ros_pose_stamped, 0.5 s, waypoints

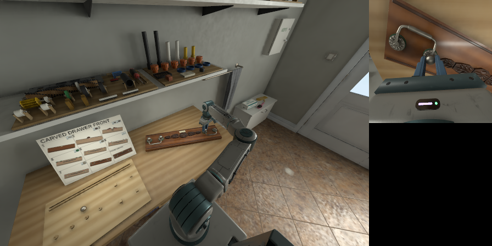R 407 -511 58, 0 1 -100, 1 100 1, 23. Base. Camera -14 93 765, 55 -50 -67, -67 -74 0
pose: {position: {x: 0.4074, y: -0.5111, z: 0.0583}, orientation: {x: -0.007, y: -1.000, z: -0.004, w: 0.000}}
gripper: {position: 0.0227}
base: {forward: 0.0000, left: 0.0000, turn_left: 0.000}

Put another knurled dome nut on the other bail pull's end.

pose: {position: {x: 0.4075, y: -0.5112, z: 0.0581}, orientation: {x: -0.015, y: -1.000, z: -0.004, w: 0.000}}
gripper: {position: 0.0377}
